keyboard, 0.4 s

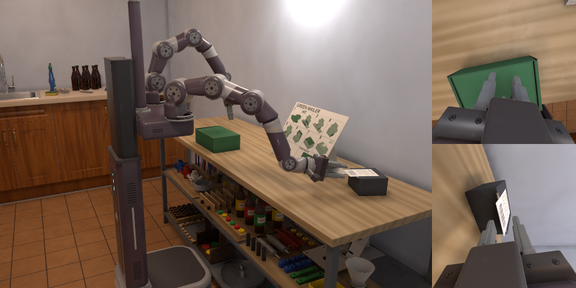R 498 517 1386, 99 17 3, 17 -99 0, 32. L 79 431 2030, 17 98 7, 6 6 -100, 30. Base. Camera 602, 0 28 96, 100 1 0

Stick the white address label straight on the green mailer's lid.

R> d20 f4 w1 l2
